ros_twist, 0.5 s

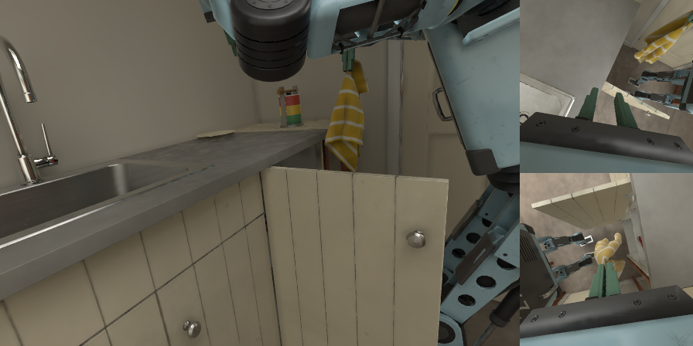R 317 -48 1121, 1 21 -98, 100 -10 -1, 3. L 474 253 1179, 8 -46 -88, -99 -17 0, 30. Base. Camera 99 819 1064, 53 -80 -26, -85 -52 -12

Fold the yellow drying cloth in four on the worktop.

right_twist: {linear: {x: -0.013, y: -0.012, z: 0.018}, angular: {x: -0.03, y: 0.00, z: 0.02}}
right_gripper: {position: 0.005}
left_twist: {linear: {x: 0.000, y: 0.000, z: 0.000}, angular: {x: 0.00, y: 0.00, z: 0.00}}
left_gripper: {position: 0.030}
cmd_vel: {linear: {x: 0.000, y: 0.000}, angular: {z: 0.000}}
